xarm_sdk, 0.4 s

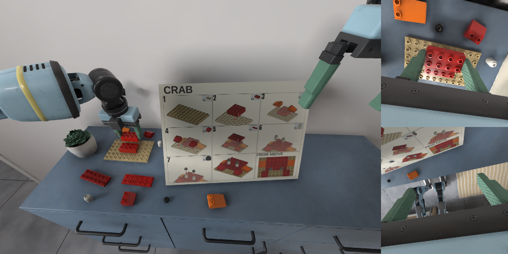R 458 -242 307, 0 0 -100, 0 -100 0, 110. L 600 246 53, 8 0 -100, -3 -100 0, 62. Base. Camera 243 4 436, 73 4 -68, 5 -100 0
right.set_servo_cartesian([457.7, -241.7, 306.8, -180.0, 0.0, 0.0])
right.set_gripper_position(850)
left.set_servo_cartesian([600.4, 246.3, 52.9, -179.8, -4.5, -2.0])
left.set_gripper_position(483)
base.move(0.0, 0.0, 0.0)

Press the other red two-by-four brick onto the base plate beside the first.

right.set_servo_cartesian([457.9, -241.7, 306.7, -180.0, 0.0, 0.0])
left.set_servo_cartesian([599.5, 246.2, 34.4, -179.8, -4.5, -1.5])
left.set_gripper_position(382)
base.move(-0.1, 0.0, 0.0)
